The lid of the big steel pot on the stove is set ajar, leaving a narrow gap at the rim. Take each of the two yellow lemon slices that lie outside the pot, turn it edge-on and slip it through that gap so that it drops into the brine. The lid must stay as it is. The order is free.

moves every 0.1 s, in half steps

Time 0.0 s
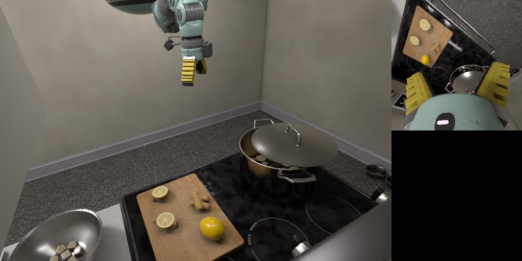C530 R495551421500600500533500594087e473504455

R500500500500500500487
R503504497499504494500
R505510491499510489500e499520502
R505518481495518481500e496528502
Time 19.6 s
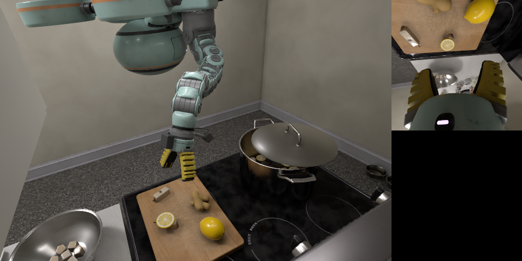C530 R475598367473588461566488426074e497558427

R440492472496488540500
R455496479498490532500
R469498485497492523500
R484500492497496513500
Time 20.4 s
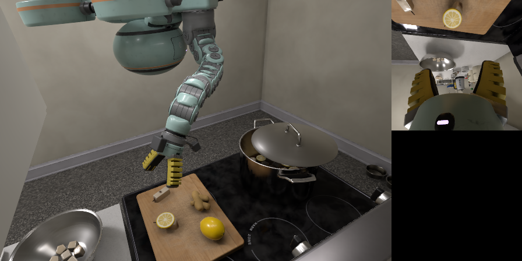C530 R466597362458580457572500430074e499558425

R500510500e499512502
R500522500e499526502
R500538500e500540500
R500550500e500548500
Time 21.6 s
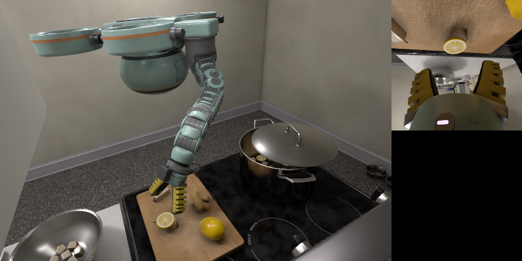C530 R467622362458580457572500431074e498583425

hold
R500500500500500500500
hold
hold
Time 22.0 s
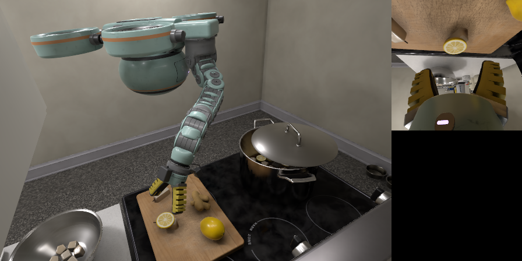C530 R466622363458580457572500431074e498583425

R495514493
R489530488
R484544485
R486556486
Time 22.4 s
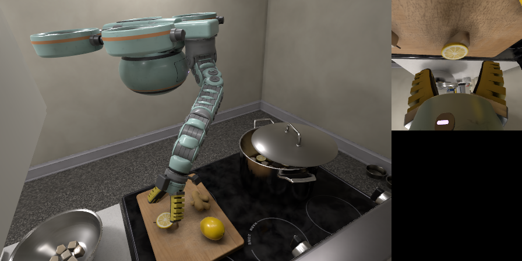C530 R464629360458580457572501430074e498582422

R492550491
R495542496
R497530497
R498522499
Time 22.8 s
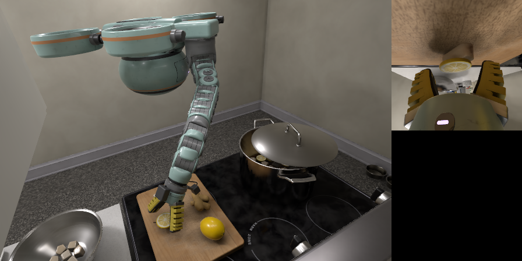C530 R463636359458580457572500430074e495584420

hold
R499506502
R500502500
R500502500500500500472
hold
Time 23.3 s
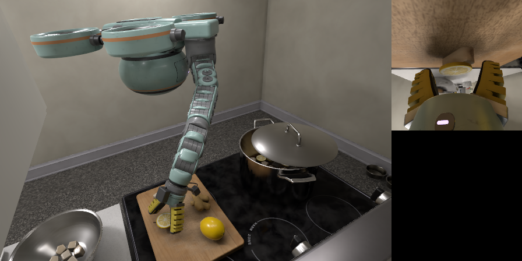C530 R463638359458580457572500430074e495585420

hold
hold
hold
hold
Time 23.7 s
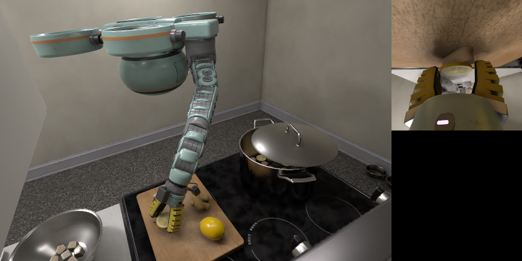C530 R463638359458580457572500430055e495585420

hold
hold
hold
R500500500500500500493
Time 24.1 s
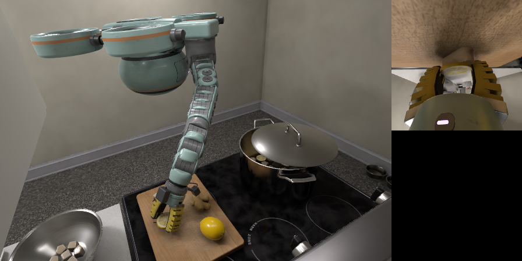C530 R463638359458580457572500430050e495585420

hold
hold
hold
hold
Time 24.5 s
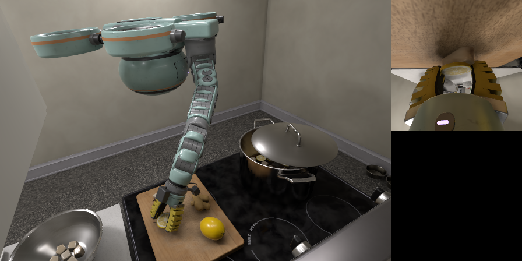C530 R463638359458580457572500430049e495585420

R502500501500500500506
hold
R500500500
hold
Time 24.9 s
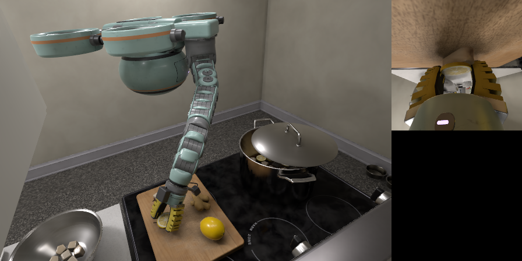C530 R463638359458580457572500431049e495585420

hold
R500484500
R502468501500502497500
R509448505496508492500
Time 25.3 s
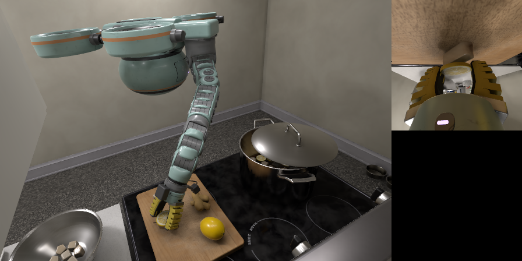C530 R463636359458580457572500430049e496583420

R520438511493514487500
R537434518489518473500e526454521
R551438523489520460500e523442526
R559446525489516450500e515434525
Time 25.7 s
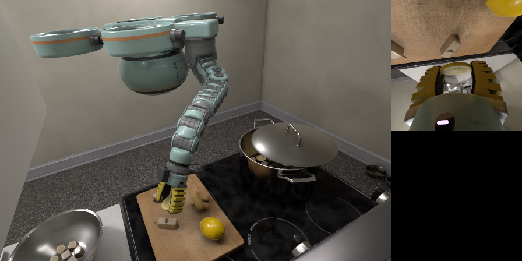C530 R470622363469584455561482423049e501574424

R558456524491512451500e510444526
R537470518493512461500
R524484512497506475500
R522486505498500483500
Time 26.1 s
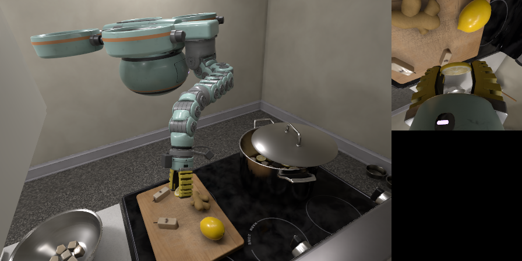C530 R478614366489587453547462420049e501565429

R523488506499500486500e454576522
R522492511499500486500e442588527
R532498521501496483500e443572529
R546496522502494481500e457538524
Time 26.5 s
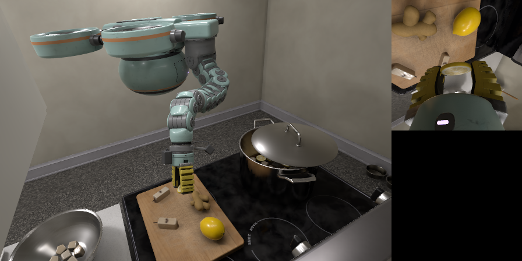C530 R482612368497587451543457420049e494575432

R542486521502502473500e454518519
R544470528501508457500e439508525
R555466540503510448500e433506528
R559464545506512445500e436506528
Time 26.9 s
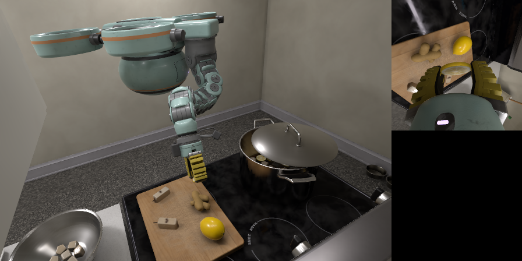C530 R492608375518586452527449418049e483578437

R557462547510514446500e443508523
R559460551513514446500e449508518
R564458555517514447500e459508516
R569458561520512450500e469504516
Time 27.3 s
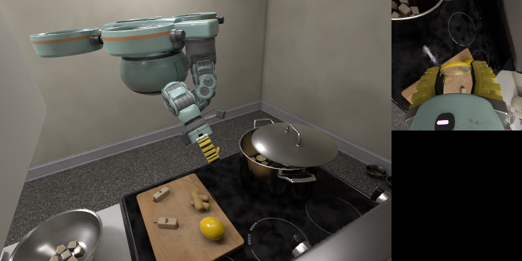C530 R505600386544579457500452412049e472580442

R572462567524510455500e478506518
R573470572529508459500e486506514
R575474576530506463500
R575482576531504468500
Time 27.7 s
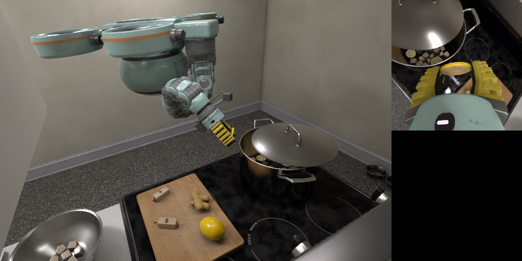C530 R520593401563570468483472405049e469581446

R570486570528502472500
R562490561526500475500
R546492545522502479500
R534492531517502483500
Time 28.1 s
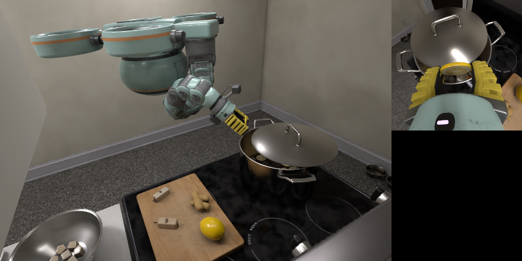C530 R533591414575563480479494403049e470583448

R522496518510502488500
R511498506
R503498500
hold
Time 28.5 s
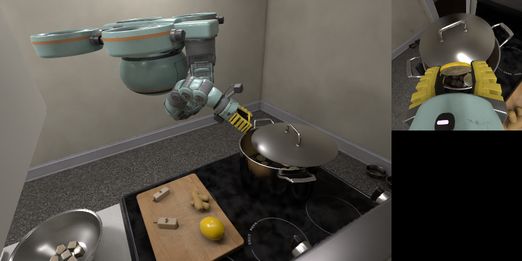C530 R536591417578560482478500403049e471584448

R500500500
hold
hold
R500508500
R500522500
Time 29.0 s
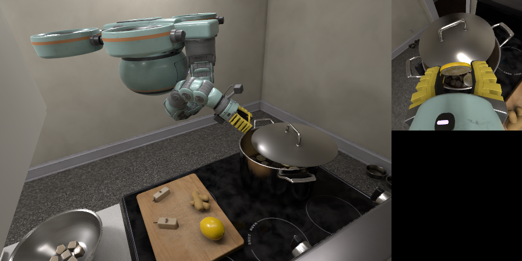C530 R536591417578560482478500403049e471584448

R500538500501502498500
R500548500
R500546500
R498538499
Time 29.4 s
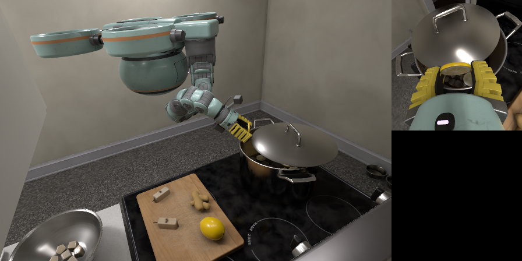C530 R536600416578560482477500403049e471591452

R500528500
R500520500499500502515
hold
R500502500500500500500
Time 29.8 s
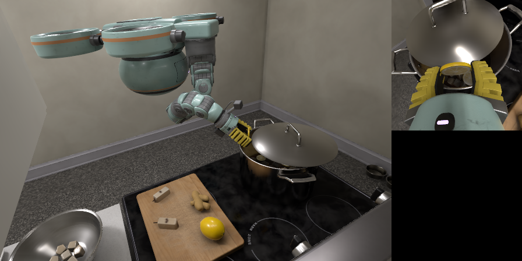C530 R536605416578560481477500403049e471593453

hold
hold
hold
hold
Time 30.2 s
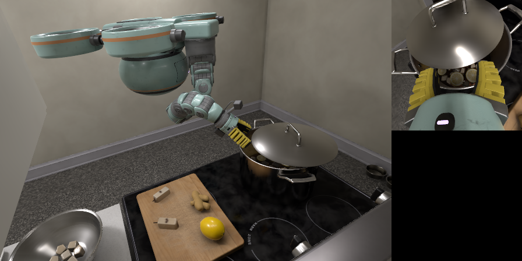C530 R536605417578560482477500403065e471593453

hold
hold
hold
hold
